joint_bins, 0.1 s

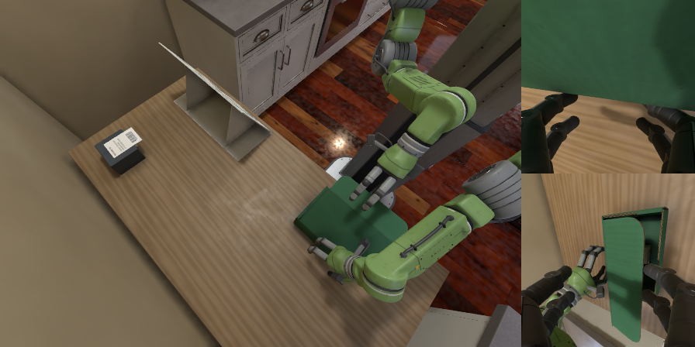R joints -40 -50 70 98 14 -108 -107, 417 -28 1043, 58 4 -82, -82 7 -57, 90, tips 18 -53 147, 18 53 147, -18 52 147, -18 -53 146. L joints -12 15 44 23 46 -96 -53, 575 19 858, -1 -30 -95, 3 95 -30, 76, tips 18 46 147, 18 -46 146, -18 -46 147, -18 46 147. Torso joints 803. Base. Camera 766 -95 1625, -31 -27 -91, -70 72 2

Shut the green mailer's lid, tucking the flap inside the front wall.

126 124 129 132 129 126 129 180 128 128 128 128 128 128 128 129 128 128 128 128 128 128 128 128 128 128 128 154 128 128 128 128 128 128 128 128 128 128 128 128 128 128 128 128
